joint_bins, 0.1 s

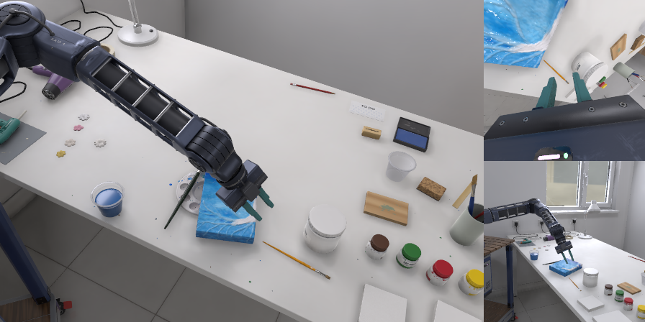R joints -56 79 -80 110 -75 -45 8, 927 -75 862, 54 -26 -80, 82 38 43, 32. Camera 616 -593 1633, 29 63 -71, 94 -34 9

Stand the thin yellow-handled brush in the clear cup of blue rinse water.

131 132 126 122 118 128 126 75
